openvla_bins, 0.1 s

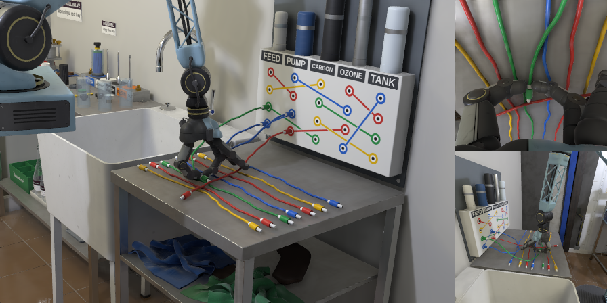R -70 72 1684, 5 96 28, 85 -19 48, 8, tips 0 -20 156, 30 125 157, 0 11 161, -30 125 157. Base. Camera 1436, 5 -95 -30

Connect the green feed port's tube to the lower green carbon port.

128 125 128 128 128 128 0 128 132 126 128 126 131 128 120 125 128 126 129 128 128 128
